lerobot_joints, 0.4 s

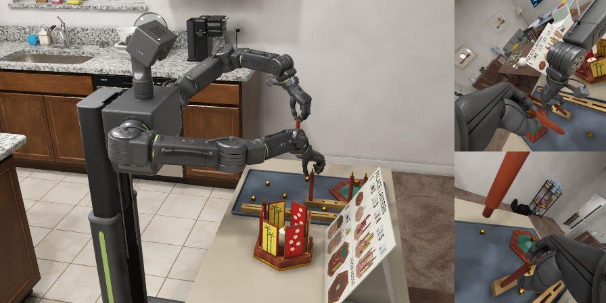R joints 84 -8 -96 54 72 -43 32, 597 195 145, 0 11 -99, 77 64 7, 30, tips 13 18 104, 20 61 105, 5 60 105, -8 34 56, -18 33 50. L joints 128 63 -117 104 102 -57 10, 534 258 327, 0 0 -100, -87 50 0, 8, tips 13 -28 104, 19 -50 106, 3 -47 105, -8 -34 56, -18 -33 50. Torso joints 769. Base. Camera 676 -1397 979, -22 88 -43, 97 23 -2
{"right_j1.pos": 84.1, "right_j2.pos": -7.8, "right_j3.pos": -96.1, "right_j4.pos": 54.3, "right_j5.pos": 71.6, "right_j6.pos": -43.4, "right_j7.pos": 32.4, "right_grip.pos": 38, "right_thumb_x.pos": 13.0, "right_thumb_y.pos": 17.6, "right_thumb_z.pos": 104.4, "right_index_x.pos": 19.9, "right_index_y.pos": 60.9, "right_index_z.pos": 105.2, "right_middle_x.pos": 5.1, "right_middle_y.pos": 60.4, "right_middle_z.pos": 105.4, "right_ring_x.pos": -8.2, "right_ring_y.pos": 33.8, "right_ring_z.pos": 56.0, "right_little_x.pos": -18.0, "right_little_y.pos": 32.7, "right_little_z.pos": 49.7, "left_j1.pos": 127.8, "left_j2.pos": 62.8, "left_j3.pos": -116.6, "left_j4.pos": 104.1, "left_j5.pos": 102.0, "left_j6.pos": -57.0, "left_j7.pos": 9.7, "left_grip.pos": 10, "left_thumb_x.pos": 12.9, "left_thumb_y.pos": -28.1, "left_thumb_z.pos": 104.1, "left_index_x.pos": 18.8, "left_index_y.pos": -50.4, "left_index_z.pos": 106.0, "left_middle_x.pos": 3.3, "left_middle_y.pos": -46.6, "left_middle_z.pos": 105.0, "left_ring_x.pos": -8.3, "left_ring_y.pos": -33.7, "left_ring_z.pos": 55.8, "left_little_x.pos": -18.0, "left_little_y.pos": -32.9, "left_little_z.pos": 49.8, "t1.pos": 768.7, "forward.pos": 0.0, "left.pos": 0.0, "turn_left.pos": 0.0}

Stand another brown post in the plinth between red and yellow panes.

{"right_j1.pos": 84.1, "right_j2.pos": -7.8, "right_j3.pos": -96.1, "right_j4.pos": 54.3, "right_j5.pos": 71.6, "right_j6.pos": -43.4, "right_j7.pos": 32.4, "right_grip.pos": 9, "right_thumb_x.pos": 14.0, "right_thumb_y.pos": 28.6, "right_thumb_z.pos": 104.4, "right_index_x.pos": 17.5, "right_index_y.pos": 47.9, "right_index_z.pos": 105.3, "right_middle_x.pos": 3.5, "right_middle_y.pos": 46.9, "right_middle_z.pos": 104.9, "right_ring_x.pos": -8.2, "right_ring_y.pos": 33.8, "right_ring_z.pos": 56.1, "right_little_x.pos": -18.0, "right_little_y.pos": 32.9, "right_little_z.pos": 50.2, "left_j1.pos": 127.8, "left_j2.pos": 62.8, "left_j3.pos": -116.6, "left_j4.pos": 104.1, "left_j5.pos": 102.0, "left_j6.pos": -57.0, "left_j7.pos": 9.7, "left_grip.pos": 0, "left_thumb_x.pos": 13.7, "left_thumb_y.pos": -34.9, "left_thumb_z.pos": 101.4, "left_index_x.pos": 18.1, "left_index_y.pos": -44.5, "left_index_z.pos": 104.2, "left_middle_x.pos": 3.4, "left_middle_y.pos": -44.8, "left_middle_z.pos": 104.2, "left_ring_x.pos": -8.3, "left_ring_y.pos": -33.7, "left_ring_z.pos": 55.8, "left_little_x.pos": -17.8, "left_little_y.pos": -32.9, "left_little_z.pos": 49.7, "t1.pos": 768.7, "forward.pos": 0.0, "left.pos": -0.1, "turn_left.pos": 0.0}
